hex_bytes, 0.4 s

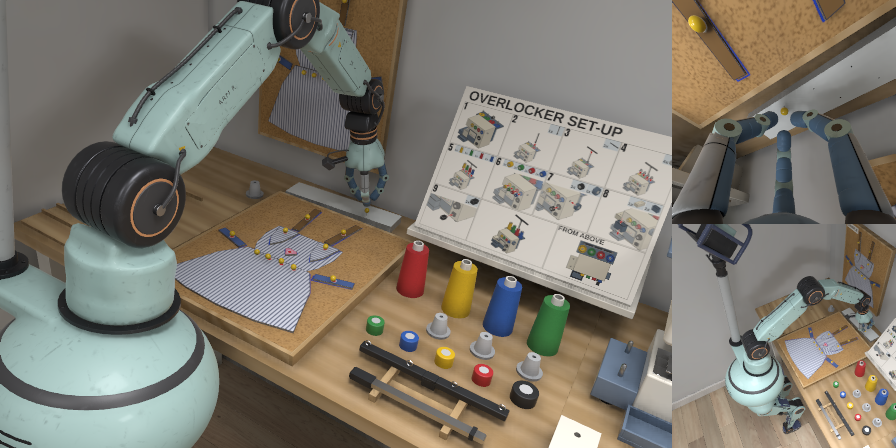R 130 619 1241, 17 98 9, 8 -11 99, 18, tips 0 -17 147, 15 9 147, -15 8 147. Base. Camera 668, 5 49 87, 100 -9 0

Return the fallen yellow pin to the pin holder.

7EB80F81E8D9909B26DFF800800800800800800800800800800800800
